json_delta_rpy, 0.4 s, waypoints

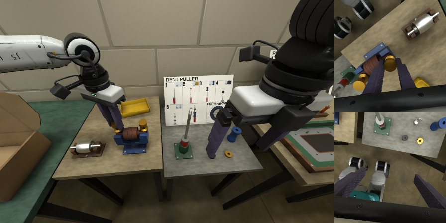R 280 -200 213, 0 0 -100, 0 -100 0, 128. L 462 150 139, 0 0 -100, 49 87 0, 31. Base. Camera 152 -10 475, 73 -9 -68, -12 -99 0

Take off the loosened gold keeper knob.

{"left": {"position": {"x": -0.5, "y": -0.7, "z": 0.1}, "rotation": {"roll": 0.0, "pitch": 0.0, "yaw": 54.9}, "grip": 0.14}, "base": {"forward": -0.2, "left": 0.0, "turn_left": 0.0}}
